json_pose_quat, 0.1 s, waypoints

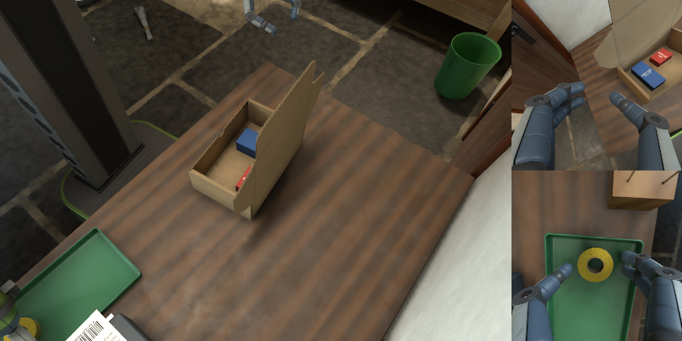R 393 -521 38, -5 -21 -98, -100 0 6, 70, tips 0 -44 145, 12 43 147, -12 43 147. L 492 226 242, 76 -16 -63, -51 -76 -41, 35, tips 0 27 145, 12 -25 147, -12 -26 147. Base. Camera 799 -376 745, -27 44 -86, 85 53 1
{"right": {"position": [0.393, -0.521, 0.038], "rotation": [0.093, 0.706, -0.700, 0.054], "gripper": 0.070, "thumb": [0.000, -0.044, 0.145], "index": [0.012, 0.043, 0.147], "middle": [-0.012, 0.043, 0.147]}, "left": {"position": [0.492, 0.226, 0.242], "rotation": [0.074, -0.838, 0.340, -0.421], "gripper": 0.035, "thumb": [0.000, 0.027, 0.145], "index": [0.012, -0.025, 0.147], "middle": [-0.012, -0.026, 0.147]}, "base": [0.000, 0.000, 0.000]}

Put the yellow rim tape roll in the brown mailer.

{"right": {"position": [0.393, -0.520, 0.023], "rotation": [0.093, 0.706, -0.700, 0.055], "middle": [-0.012, 0.042, 0.147]}, "left": {"position": [0.492, 0.227, 0.242], "rotation": [0.072, -0.839, 0.336, -0.422], "thumb": [0.000, 0.027, 0.146], "index": [0.012, -0.026, 0.147]}, "base": [0.000, 0.000, 0.001]}
